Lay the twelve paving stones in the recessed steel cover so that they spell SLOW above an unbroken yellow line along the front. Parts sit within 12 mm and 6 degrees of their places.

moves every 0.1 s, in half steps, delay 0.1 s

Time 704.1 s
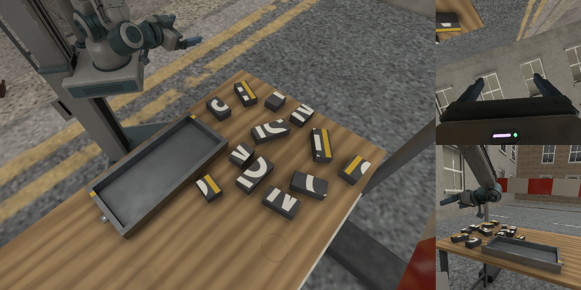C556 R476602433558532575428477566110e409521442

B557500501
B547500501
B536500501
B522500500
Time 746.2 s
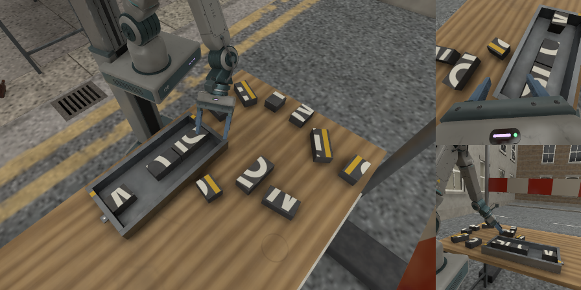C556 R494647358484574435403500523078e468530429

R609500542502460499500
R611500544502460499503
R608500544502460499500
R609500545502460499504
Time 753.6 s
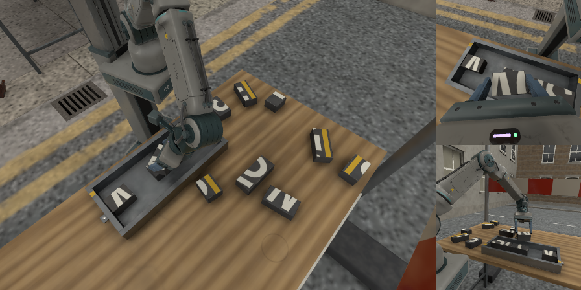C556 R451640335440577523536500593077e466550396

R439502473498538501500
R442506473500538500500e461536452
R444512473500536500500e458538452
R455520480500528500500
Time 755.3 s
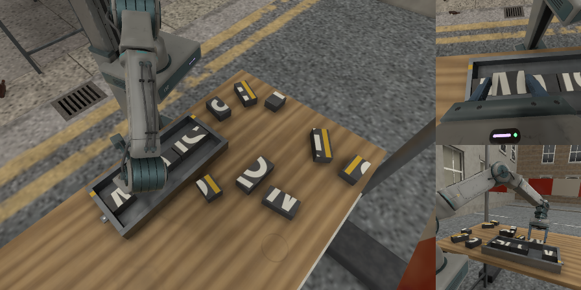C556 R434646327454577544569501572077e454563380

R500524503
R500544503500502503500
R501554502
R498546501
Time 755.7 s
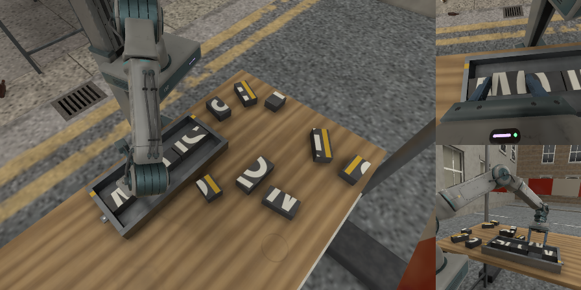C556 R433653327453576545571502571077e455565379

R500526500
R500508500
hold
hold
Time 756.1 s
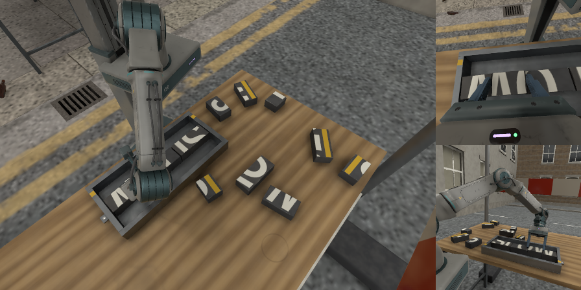C556 R433658327453576544570502571077e456569377

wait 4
R500496503
hold
hold
hold
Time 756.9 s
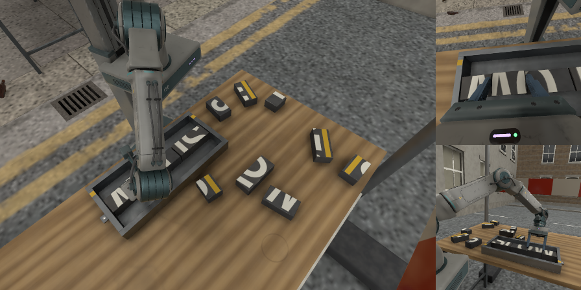C556 R433658328453576544570502571077e456569377

R500500500500500500512
hold
hold
hold
R500496500
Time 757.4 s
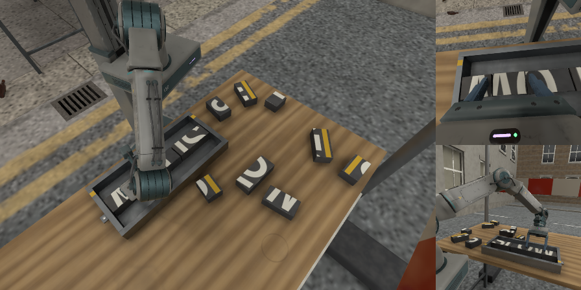C556 R433658328453576544570502571089e456569377

R504472499
R514446499500498500500
R546442493500492500500
R580458487501484502500
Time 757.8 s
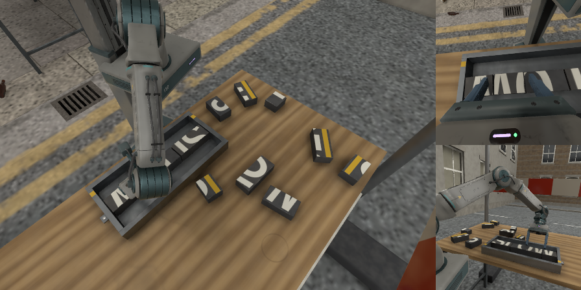C556 R434654327453576544570502571089e456566379

R603480480501478502500
R609494481501474502503e545532502
R607500482504470502500e549542504
R606500481503466503500e553546505
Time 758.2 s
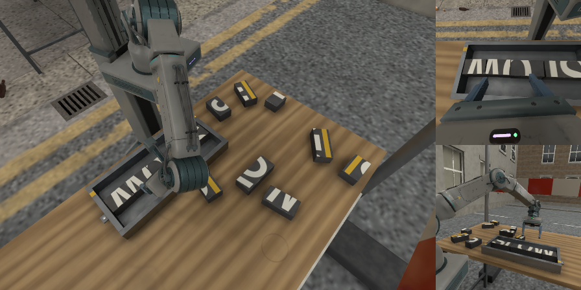C556 R453647324447576537559502581092e465569381

R606502481501462502500
R601500482501462502503
R593500484501462502500
R587502483501462502500
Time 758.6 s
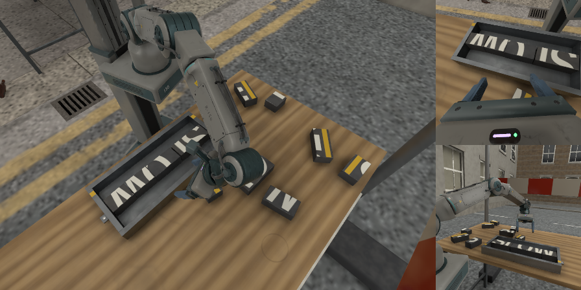C556 R475647320437574523536501593095e476579382

R583500484501460502500
R578500485501460502504
R574500486498460501500
R571502486498462501500
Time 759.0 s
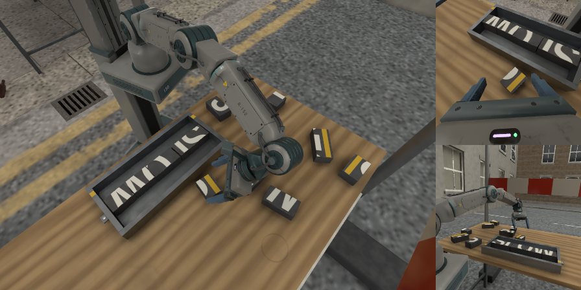C556 R491647317432573508513501599099e485589385

R568500486500462500500
R567502484501460502503
R564500487498460501500
R562500488498460501500
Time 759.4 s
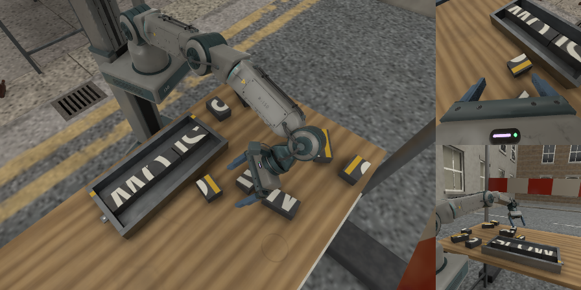C556 R508647313433573487481500598102e492596389

R562498488500460500500
R560500487500462500503
R558504489498462501500
R555504488498460501500
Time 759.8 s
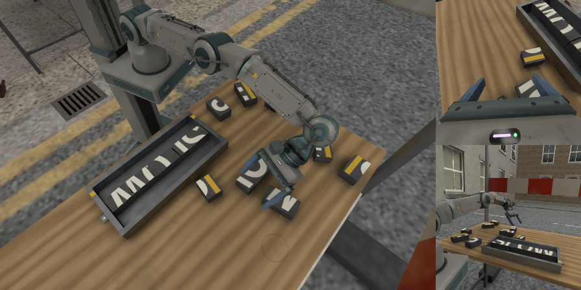C556 R521647311438572468454500589105e496598393

R556506490500460500500
R555508488500462500503
R554520490498462501500
R551526489497462500500
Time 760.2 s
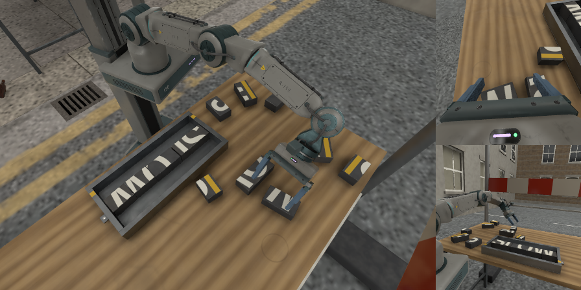C556 R532648309449571452431500573108e499595397

R539532494499470498500
R525534495500482500500
R510526497500492500500
hold
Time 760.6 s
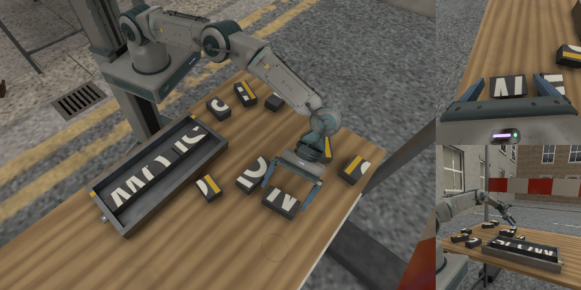C556 R540653307459571442418500557108e501594400

hold
R498500501
R500502500
hold
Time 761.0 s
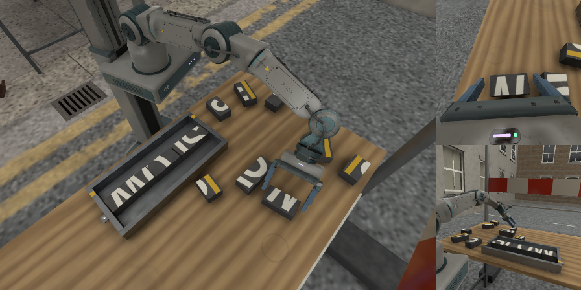C556 R541656307461571441417500556108e501594400

hold
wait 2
R500514500498500501500
R499528498497500500500
R500526500
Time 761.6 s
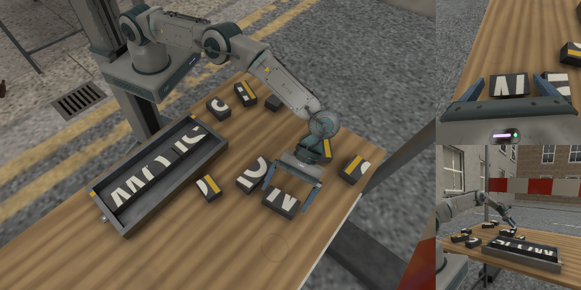C556 R541657307460570441417500556108e502595400

R498512501
hold
hold
hold
R500500500500502500477
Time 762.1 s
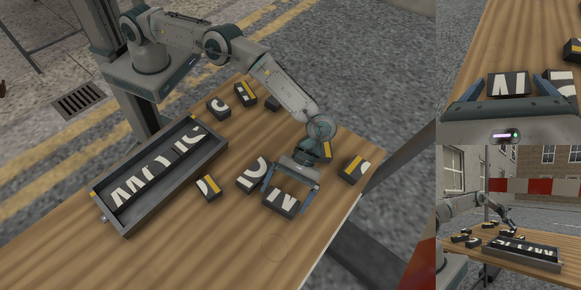C556 R541660307461570440417501556108e502596400

hold
hold
hold
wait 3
R499470498
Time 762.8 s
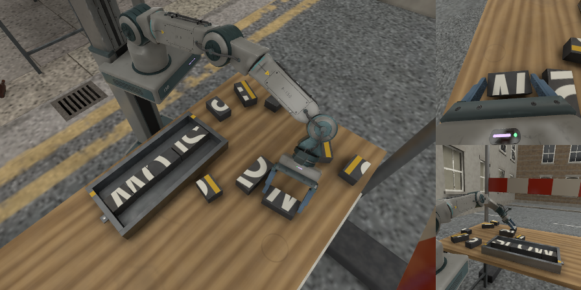C556 R541660307460570441417501556097e502597400

R495438497500498500500
R481406487498496501500
R463400476498494501500e469416497
R437422461500488500500
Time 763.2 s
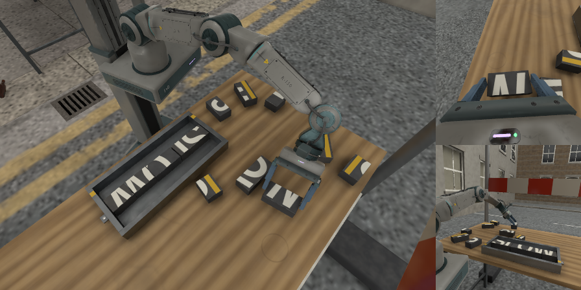C556 R538648305461570440416500555097e501589401

R414454454499482498500
R398480454500478500500
R396490461500474500500
R394494468500470500500
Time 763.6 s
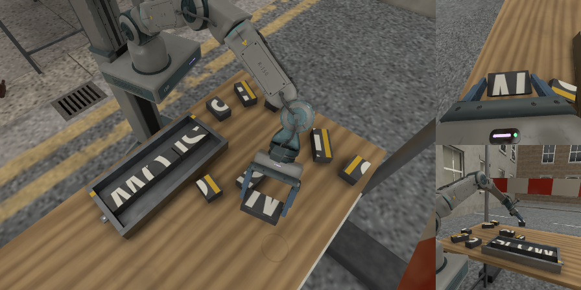C556 R520640296470570435410501543097e490569400

R393494476500466500500
R394494484500464500500
R393494489498464501500
R395496498498462501500
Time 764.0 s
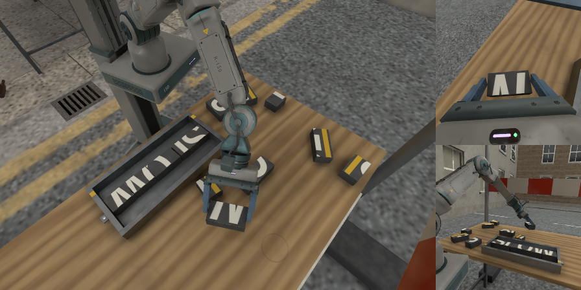C556 R498640291487570430402501519097e477553400

R399496503500462500500
R403496507500462500500
R407494509500460500500
R412496512500460500500e438476494
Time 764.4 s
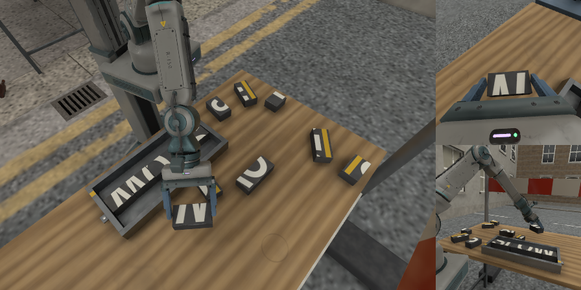C556 R477640292507570429400500491097e465544401

R412494515500462500500e441482491
R416498520498462501500e443488490
R418498520497460500500e439492485
R417500522499460498500
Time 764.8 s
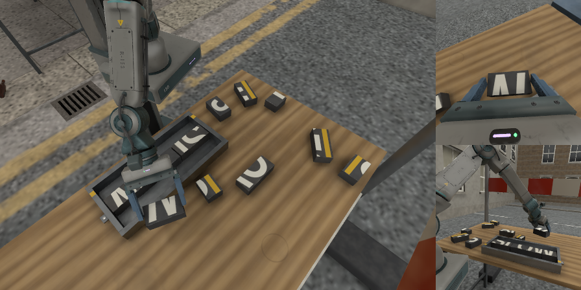C556 R461640295524571434406500466097e452540399

R418500523500460500500
R421506526498462501500
R428510525498462501500
R442516521499470498500
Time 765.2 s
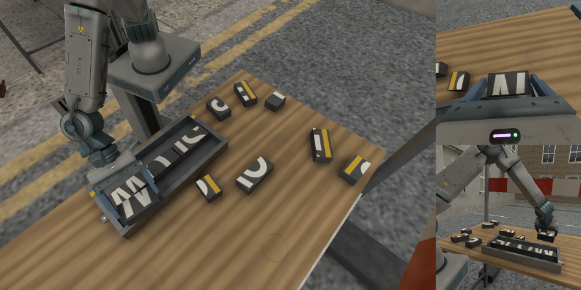C556 R442641301544571445422500438097e440540395

R460518514499480498500
R482512510
R495502504498498501500
hold
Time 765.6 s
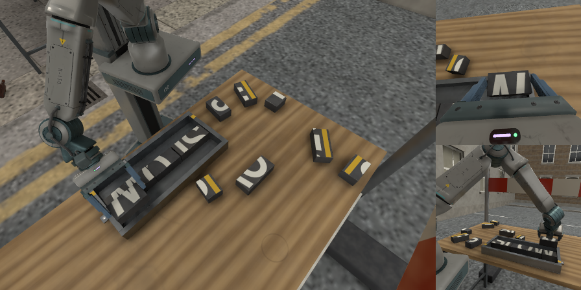C556 R435645303551571451430500428097e433544391

R500496500500500500500
hold
hold
hold
R498514504
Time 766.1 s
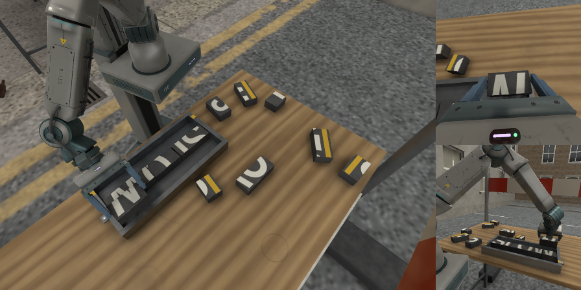C556 R436645303551571451430500428097e434544391

R497532505
R495552504
R496556501
R497544500
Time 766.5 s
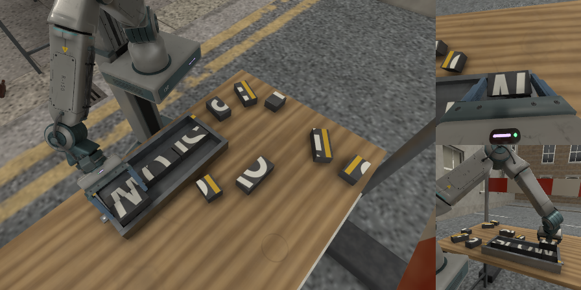C556 R435651304551571451430500428097e433547388

R497524500
hold
R498500501
hold
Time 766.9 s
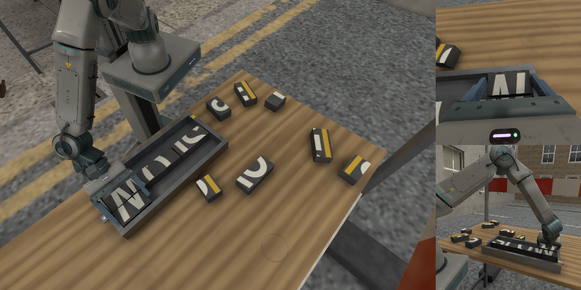C556 R435658303551571451430500428097e432551384

hold
hold
R501498502500500500512
hold
hold
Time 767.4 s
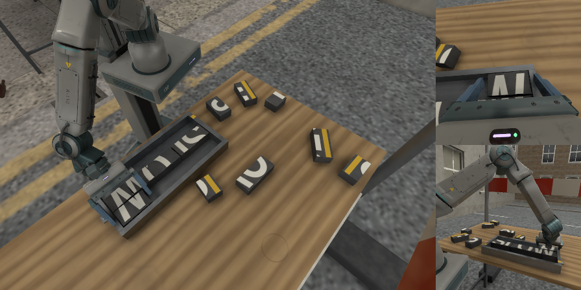C556 R435658303551571451430500428109e432551384

R500502500
R502486499
R506458498500502500500
R525442495500512500500
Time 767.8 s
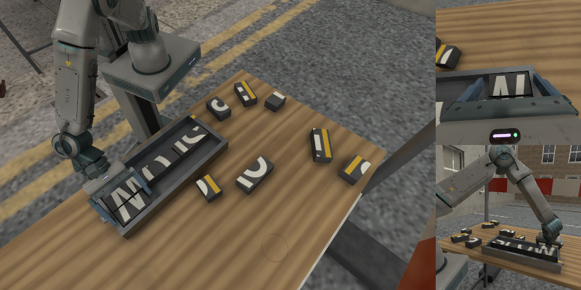C556 R435656303551571451430500428109e432550385

R556448490501524502500
R581466485503534500497
R590484483503538500500
R588498488501538502497
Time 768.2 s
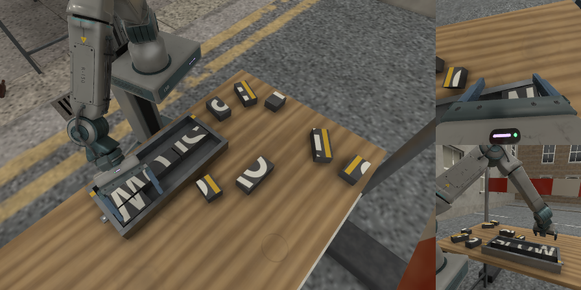C556 R447647301541571443418500442106e440543392

R587502493503538503500
R587500499503538503497
R582498503501540502500
R580500507503540500497
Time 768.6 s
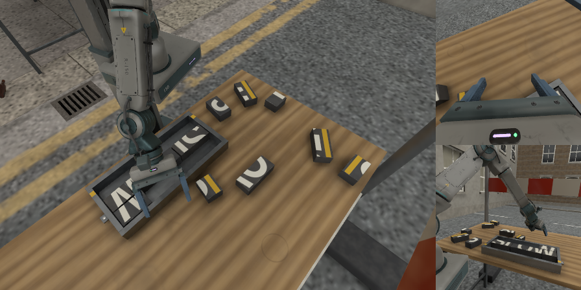C556 R465647299523573435406500467100e453541398

R580502509503538500500
R578500514501538502500
R578502519501538502500
R576500523503540500494
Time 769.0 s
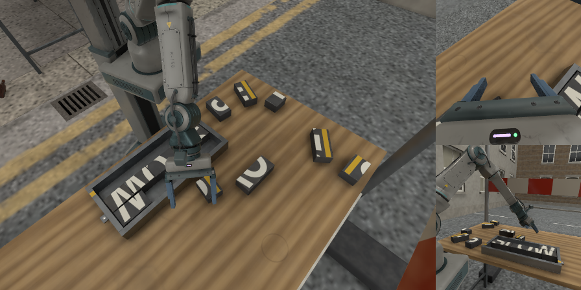C556 R482647302504574432400500495097e470544405

R573500526503540500500
R571500530501538502500e559528532
R572500537501538502500e552528529
R567500541502540499495e549530525
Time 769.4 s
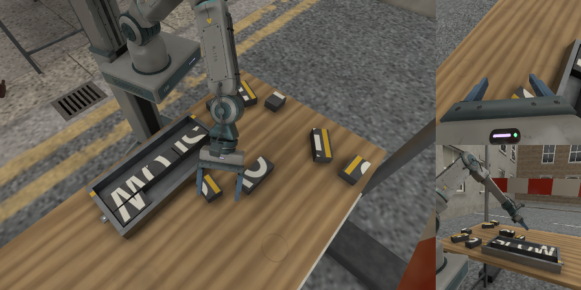C556 R497647307485575435403500523091e485550413

R566502546502540499500e546534522
R566502549503538500497
R564504553503538500500
R561512559503538500497
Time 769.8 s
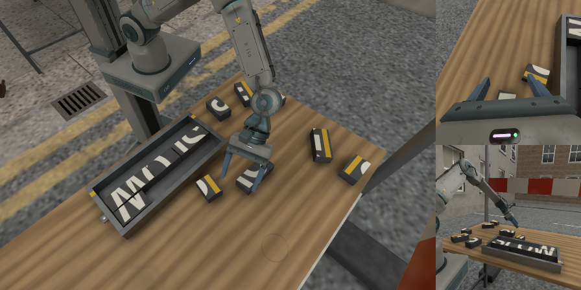C556 R511647317468576443413500549083e494557417

R562524563502538499500
R550532555500532500497
R532540536500522500500
R514534517
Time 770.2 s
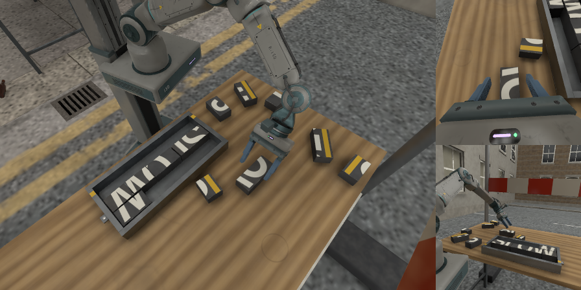C556 R523652329455576453428500569077e503566420

R502518506502504499500
hold
R499498498500500500500
hold
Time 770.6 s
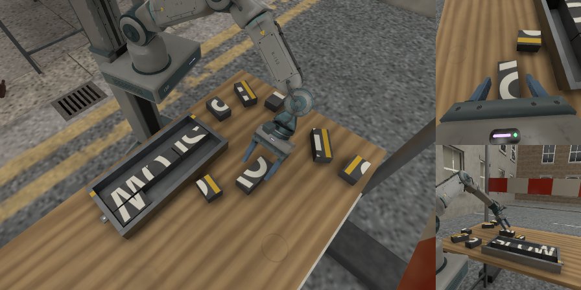C556 R524656330454576455430500571077e505570420

hold
R500500500
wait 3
R500516500
R500528500498500501500
R500526500
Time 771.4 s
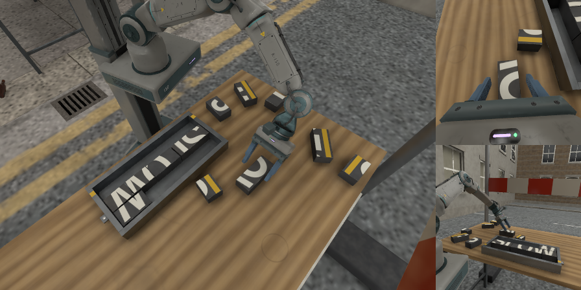C556 R524658330454576454430500571077e505571420

R500512500
R500504500
hold
R502500499499502498464
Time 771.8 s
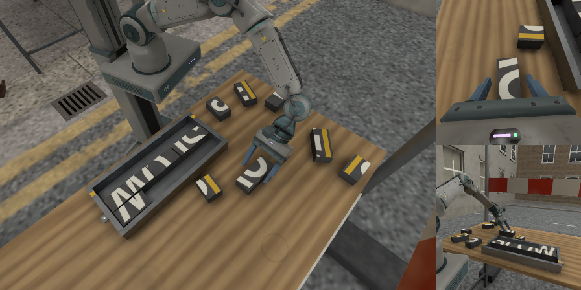C556 R524660330454576454430500571077e506573420

R500500500
R500500500500500500500
hold
hold
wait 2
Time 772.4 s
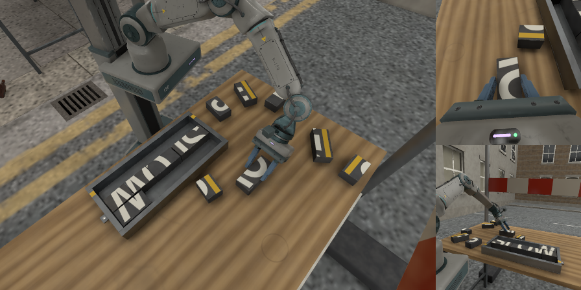C556 R524660330454576454430501572053e506573420

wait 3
R499470498
R493440498
R471410496
R443406497
R417428493
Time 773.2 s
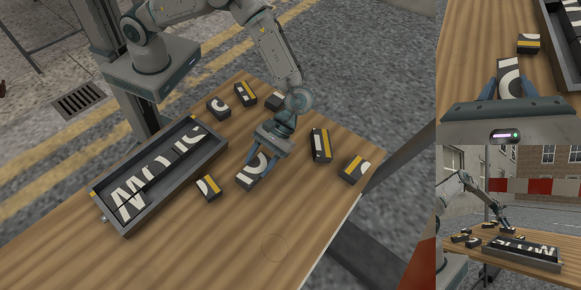C556 R522651330454576454430501571053e504567421

R397460491500498500500
R386484490
R382490488
R384494491
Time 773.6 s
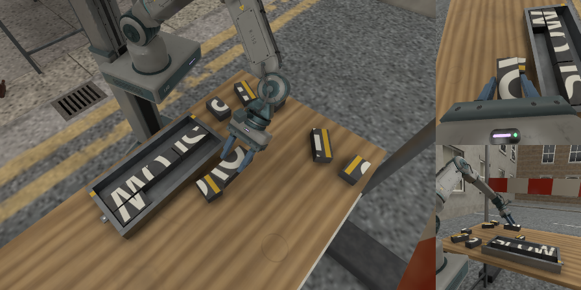C556 R505642328455576454429501571053e495553424

R387496492e460464492
R387496492501498502500
R384498491
R384504491
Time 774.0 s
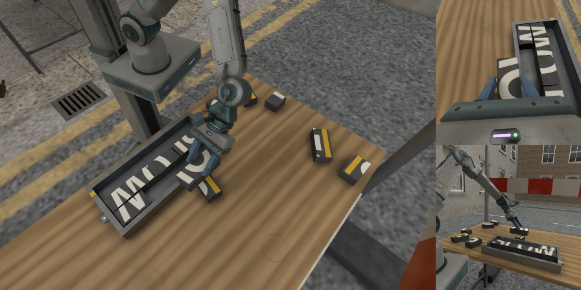C556 R478642326455576454429500570053e486545422

R393510492
R418518495
R448520496
R479514499
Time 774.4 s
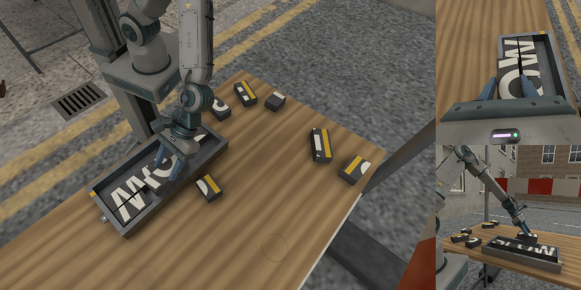C556 R458644324455577454428500570053e481543418

R493502501
hold
hold
hold
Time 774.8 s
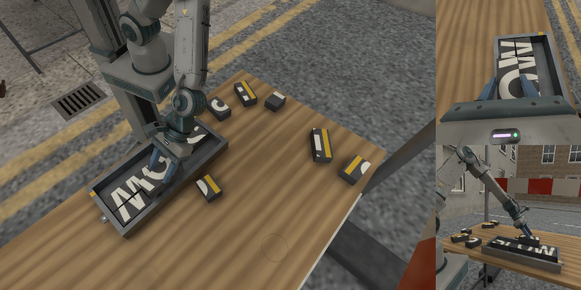C556 R453647323455577454428500570053e481544417

R501510502496500501500
R501524504
R500538503
R498544501
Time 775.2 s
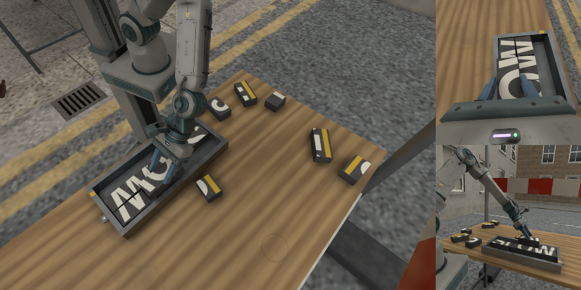C556 R453650324455576453428501570053e484546417

R497536500
R498520501
R498504501
hold
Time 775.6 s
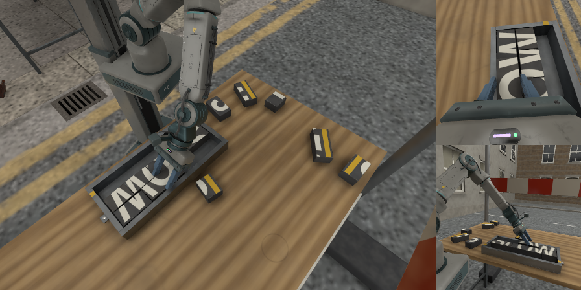C556 R453658323455576453428501570053e488552414

hold
R500496500498500501500
hold
hold
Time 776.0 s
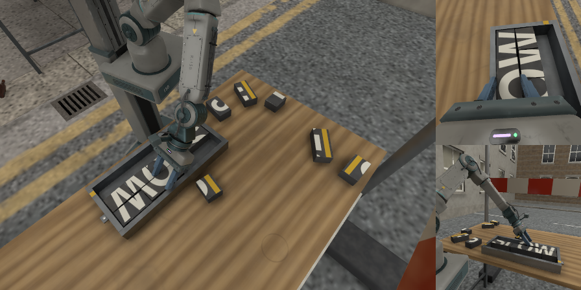C556 R452658323455575453428501570053e488552414

hold
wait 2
R500498500500500500512
hold
R500500503
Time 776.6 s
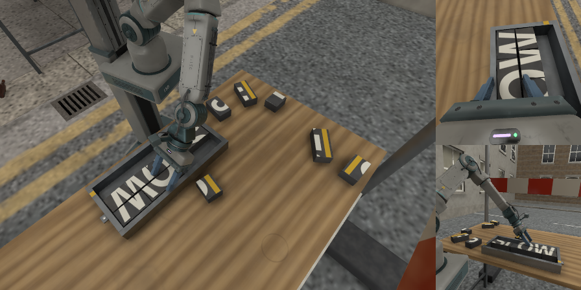C556 R452658323455575453428501570064e488552414

hold
R501486504
R505456509
R518442532500502500500e476450540
